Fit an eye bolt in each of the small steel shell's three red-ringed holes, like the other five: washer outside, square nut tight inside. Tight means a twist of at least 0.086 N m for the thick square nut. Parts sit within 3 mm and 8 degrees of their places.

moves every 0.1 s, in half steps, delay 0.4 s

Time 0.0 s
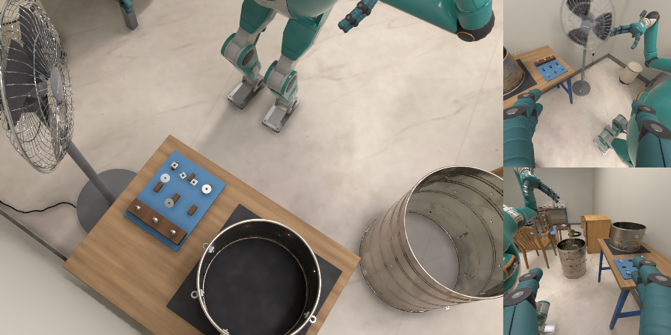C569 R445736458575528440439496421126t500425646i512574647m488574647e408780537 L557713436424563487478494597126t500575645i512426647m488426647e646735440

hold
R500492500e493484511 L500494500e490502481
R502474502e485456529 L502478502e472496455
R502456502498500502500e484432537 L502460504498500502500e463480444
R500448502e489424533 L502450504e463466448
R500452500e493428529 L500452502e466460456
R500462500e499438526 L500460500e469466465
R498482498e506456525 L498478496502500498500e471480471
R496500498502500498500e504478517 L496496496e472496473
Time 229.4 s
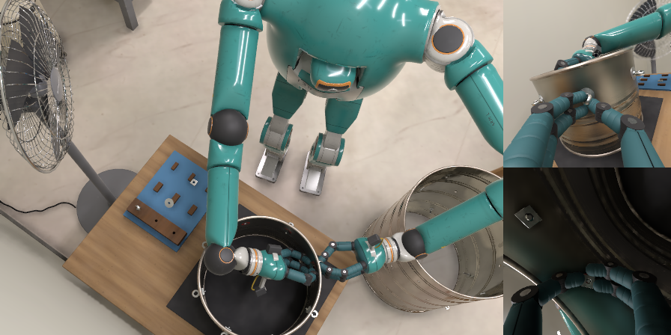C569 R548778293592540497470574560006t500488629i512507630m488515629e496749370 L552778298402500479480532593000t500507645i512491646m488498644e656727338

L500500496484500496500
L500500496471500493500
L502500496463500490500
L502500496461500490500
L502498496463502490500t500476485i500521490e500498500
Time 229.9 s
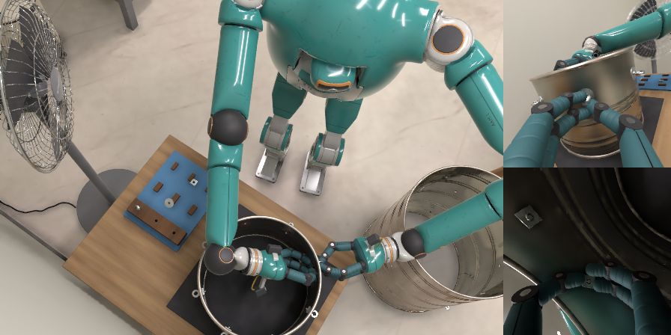C569 R548778293592540497470574560005t500488629i512506630m488515629e496749370 L552778298402499478480536591000t500506645i512491646m488501643e656727339

L500498496465502491500
L500498498477500494500
hold
hold
hold
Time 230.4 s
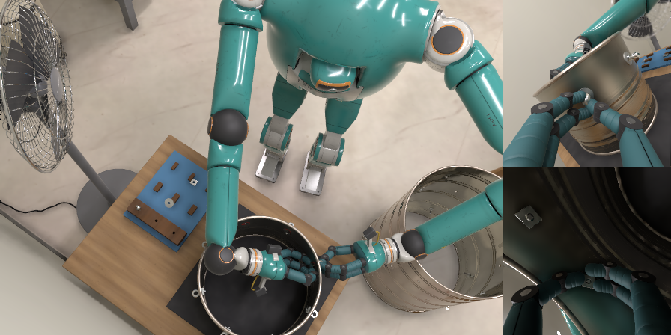C569 R548778293592540496470574560005t500488629i512506630m488515629e496749370 L552778297402500479483564575000t500506645i512491646m488501643e657728339

hold
L500498500527500507500
L498498502555500513500
L498498502567500517500
L500498502567500517500e491486493
L500498502567500515500
L500498502567500515500
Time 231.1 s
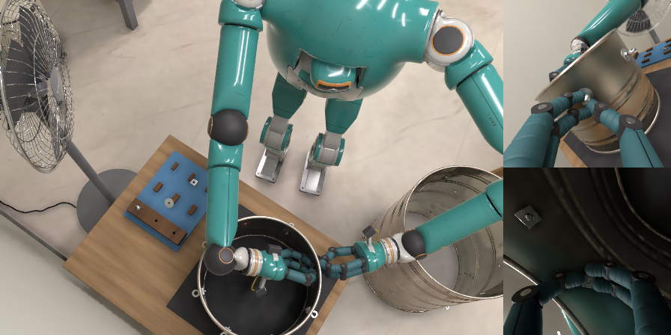C569 R548778293592540496470574560005t500488629i512506630m488515629e496749370 L552778297402500478482557580000t500506645i512491646m488501643e657728339

L500498502569500515500
L500498502565500514500
L500498500541500508500
L500498500
hold
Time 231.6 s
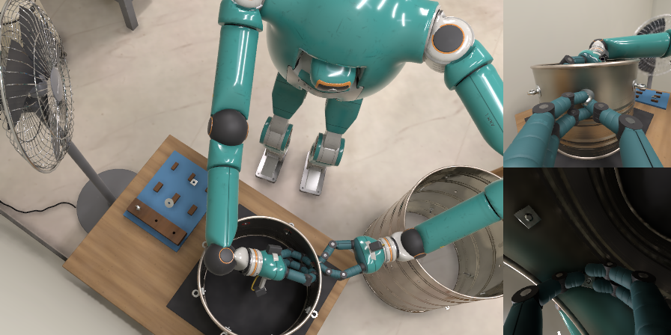C569 R548778293592540497470574561005t500488630i512506630m488514629e496749370 L552778298402499478478503598000t500505644i512493646m488501643e655726338

hold
Rt500501500m500499499
Rt500500501m500499500
Rt500498500i500502500m500502500
Rt500497500i500503500m500503500
Rt500495500i500505500m500505500
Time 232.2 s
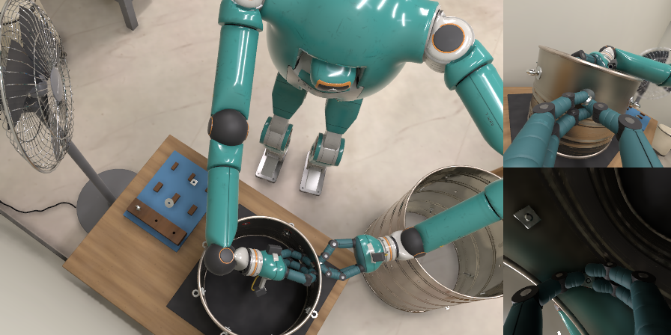C569 R548778293592540496470574561005t500488630i512506630m488514629e496749370 L552778298402500478479472594000t500504644i512493645m488501643e655725338

hold
R498502496t500495501m500507501
Rt500495501m500507501
Rt500495502m500508501
Rt500495502m500509501
Rt500495502m500509501
Rt500494503m500510501
Rm500510501
Rt500494503m500511501
Rt500493504m500511501
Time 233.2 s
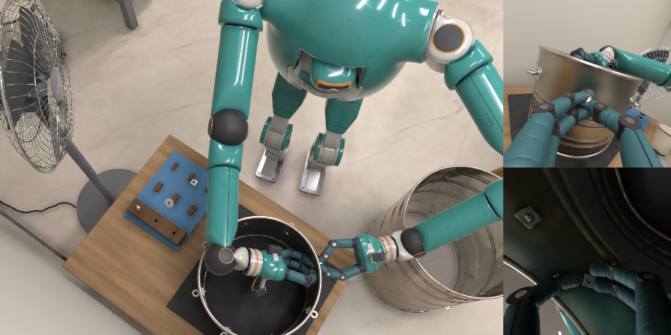C569 R548778293592539496471574561012t500485628i512511630m488516629e496749370 L552778298402500478479472594000t500504644i512493645m488501643e655725338

Rm500511501 L500496498
Rm500512501 L498496498
Rt500492504 L498494498
Rm500512501
hold
Rt500492505m500512501
Rt500491505m500513501
hold
Rm500513502
Rt500490506
Rm500513502 L496496498
L496500500
Rm500514502 L496502502512502503500
Rt500490505 L496500502531502507500e490492495
L496500502547500511500
L496500502553500511500
Rm500515502 L498500502551502511500
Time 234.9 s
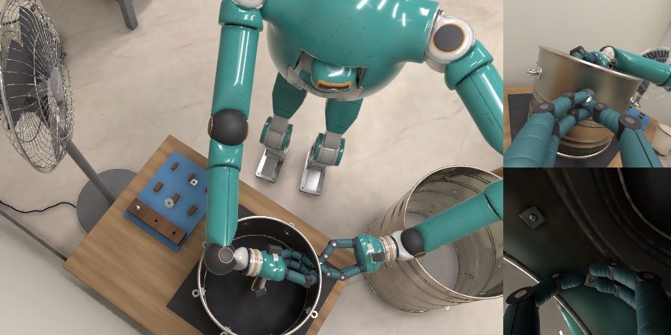C569 R548777292592538495473574561014t500484629i512511630m488518629e496749370 L551778298402500478479472594000t500504644i512493645m488501643e655725338

L498500502549502509500
Rt500491505 L498500502537500508500
Rm500516502 L498502502520500504500
L498502500
hold
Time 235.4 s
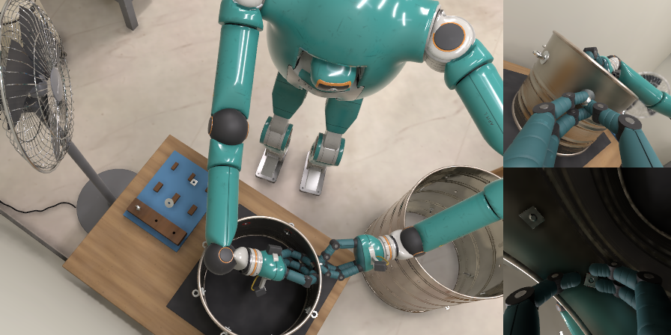C569 R548777293592538495473574561014t500483628i512511630m488518629e496749370 L551777299402499478483438577000t500504644i512494645m488500643e654724337

Rm500517502
hold
hold
Lt500489494i500509496m500506497
Rt500492505m500518502 Lt500499500i500501500m500501500
Lt500502500i500498500m500499500
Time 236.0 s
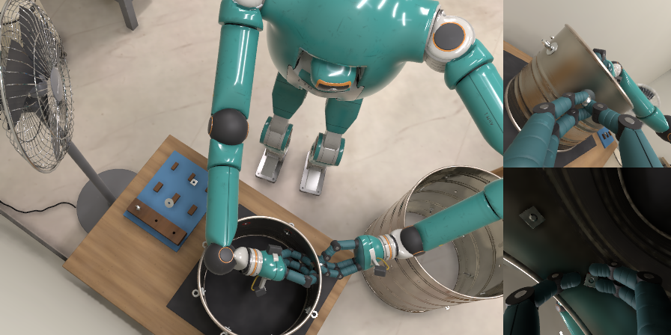C569 R548777292592538495473574561014t500483628i512511630m488518629e496749370 L551777299403499477486425565000t500504644i512494645m488500643e654723337

Lt500503500i500497500m500498500
L496500500t500503500i500496500m500497500
Rm500518502 Lt500509500i500491500m500490501
Rm500519502 Lt500515501i500485501m500486502
Lt500517501i500485501m500486502
Rm500514502 Li500487501m500490502
Rm500490499 Lt500503501i500496501
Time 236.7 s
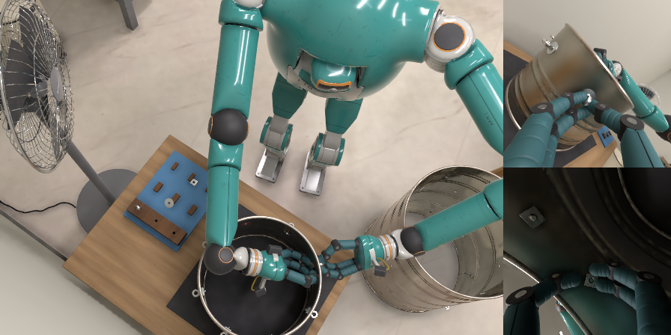C569 R548777292592538495472574561014t500484629i512511630m488518629e496749370 L551777299402499478486425565000t500507644i512491645m488498643e654723337

Rt500497501m500482498 Lt500498501
Rt500499501m500482498 Li500501502m500497502
Rt500500501 L502502498477502494500m500497501e496496498
Rt500501501 L504502496433502483500i500501501
Rt500501501 L504502496402500476500i500503500m500499500
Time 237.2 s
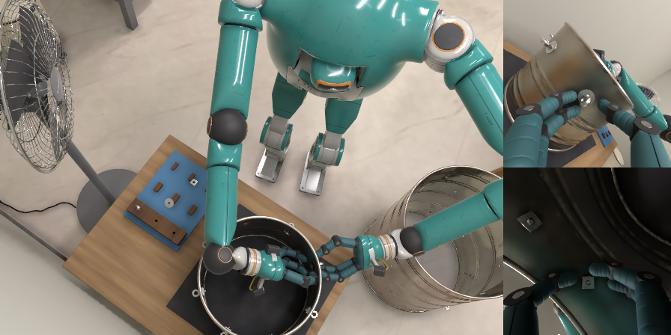C569 R547779293591541495471574561025t500478632i512511630m488529631e495749370 L551777299402500478486425565026t500523645i512477646m488483646e654723337

Rt500502500 L506504497394500476500e508512505
L506504497392502475500m500501500
Rt500502500 L504502496390502473500
Rt500501500 L504500496392500473500
Rt500501499 L502498496392500475500e509510507
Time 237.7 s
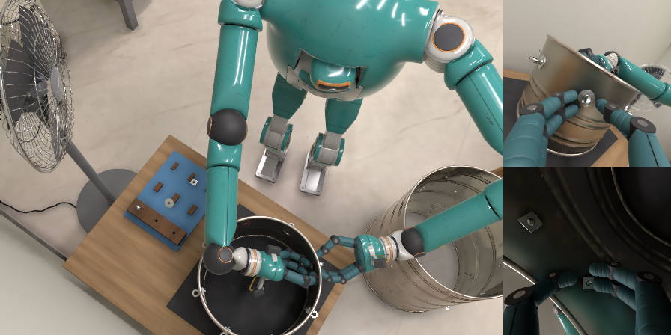C569 R547779292591541495470574560017t500480631i512511630m488515629e495749370 L552777299402500478480460590024t500521646i512478647m488480647e655724338

L502498498394502476500
L500496498392502475500
L500498498392500473500
L500496498392500473500e509512507
L500496500394502476500
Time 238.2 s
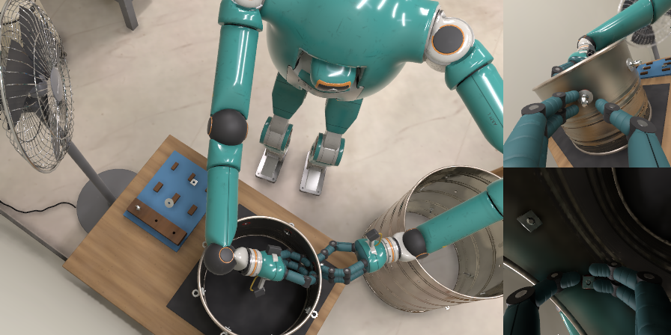C569 R548779292591541495470574560014t500482630i512511630m488515629e496749370 L553778298402500478482559579023t500521646i512481647m488481647e657727339

L500496502392502475500
L500496502396500476500
L500496504400500476500e511514509
L500498504422500480500
L500498500455500490500
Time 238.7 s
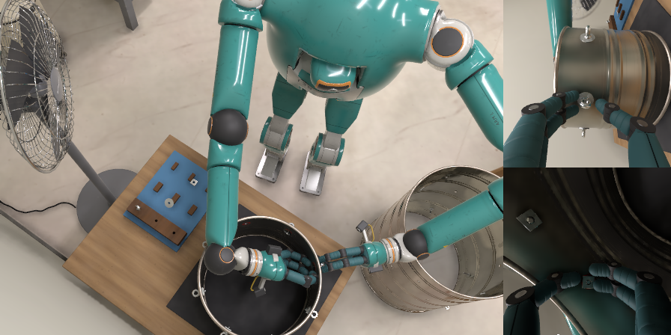C569 R548778293591541495470574560013t500483630i512511630m488515629e496749370 L553776297402500479502600491023t500521646i512481647m488481647e660731341

L500500500482500496500
hold
hold
hold
hold
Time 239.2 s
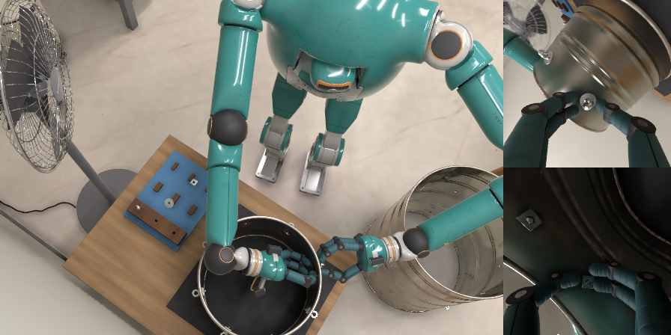C569 R548778293591541495470574560013t500483630i512511630m488515629e495750370 L553776298402500478517564425023t500521646i512481647m488481647e663734344

Rt500499501
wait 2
Rt500506500i500496501m500496501 L500496498492500497500
L503494494482500496500
R500500500t500506500i500496501m500501501 L503492494478500496500
R500500500t500505500i500495500m500502500 L502494496482500496500
Rt500502498i500498499m500497499 L502496496488500497500
R500502502t500504496i500497497m500492497 L500500498
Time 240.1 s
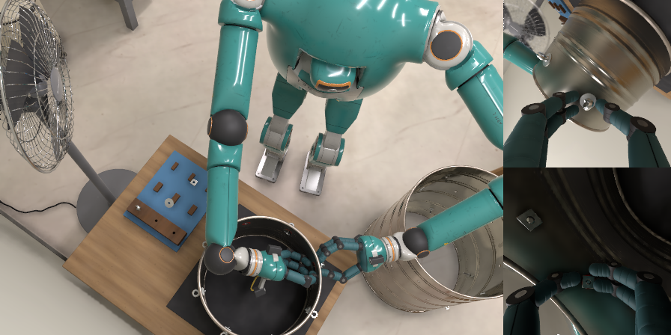C569 R548778293591541495470574560010t500485630i512509630m488515630e495750370 L552775297402500478518559421023t500521646i512481647m488481647e663735344

Rt500506494i500496496m500489495
Rm500491496 Lt500495500i500505500m500504500
Rt500509495i500496499m500490496 Lm500505500
Lt500494500i500506500m500505500
Rm500489495 Lt500494500i500506500m500505500
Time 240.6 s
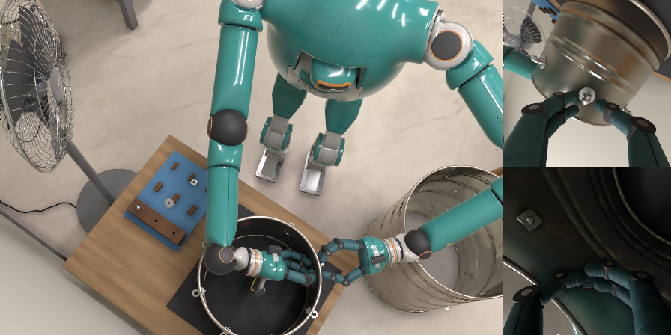C569 R548778293591541495470574560005t500488630i512505630m488515631e495750370 L553774297402500478519549415023t500521646i512481647m488481647e663735344

Rm500488495 Lt500495500i500506500m500505500
Lt500495500i500501499m500505500
Lt500495500i500500499m500505500
Lt500495500m500505500
Lt500500499m500505500
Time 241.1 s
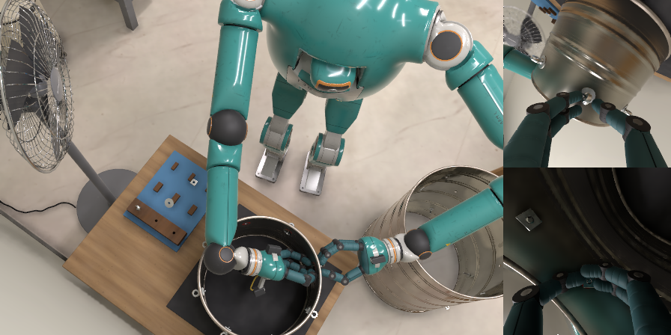C569 R548778293591541495470574560002t500489630i512500627m488516631e495750370 L553774297402500478519549415010t500513646i512486648m488487647e663735344

Lt500496498i500505498m500502499
Lt500491495i500510497m500505497
Lt500485493i500514495m500508495
Lm500508496
Lt500485493i500515494
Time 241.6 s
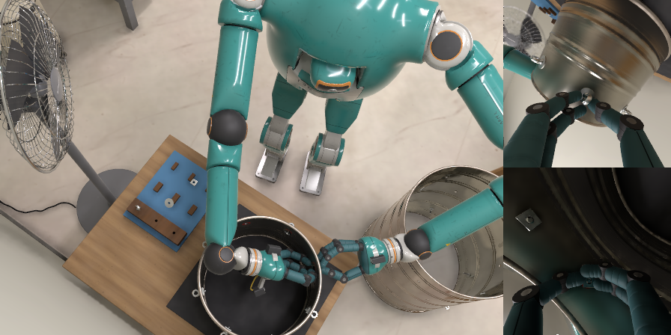C569 R548778293591541495470574560002t500489630i512500627m488515632e495750370 L553774297402500478519549415003t500510646i512485647m488494647e663735344

Rm500487494
hold
hold
hold
hold
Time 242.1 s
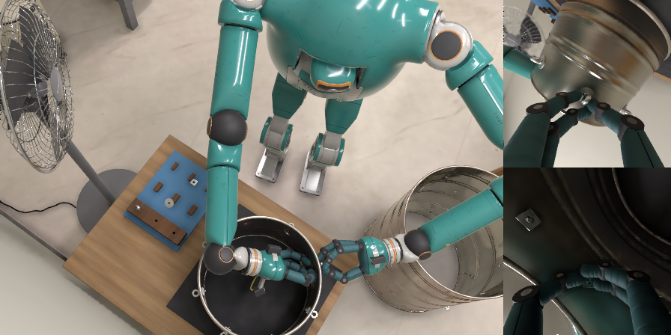C569 R548778293591541495470574560002t500489630i512500627m488515632e495750370 L553774296402500478519549415000t500508645i512484648m488500643e663735344

hold
Lt500488493i500514494m500501499
Lt500497497i500508496m500494501
Lt500507500i500501498m500486503
Lt500510500i500498499m500484503
Lt500510501
Lt500506501
Lt500502500
